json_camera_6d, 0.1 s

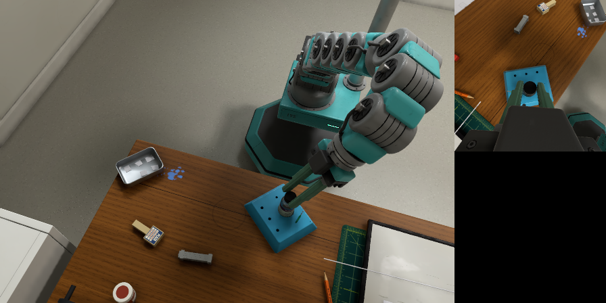R 131 88 745, -52 57 64, -27 -81 51, 25. Camera 774, 1 -54 -84
{"arm": {"position": [0.131, 0.088, 0.745], "rotation": [-0.811, -0.089, -0.578, -0.274, -0.815, 0.511], "gripper": 0.025}}

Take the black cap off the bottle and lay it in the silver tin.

{"arm": {"position": [0.130, 0.090, 0.748], "rotation": [-0.811, -0.090, -0.578, -0.273, -0.815, 0.510], "gripper": 0.000}}
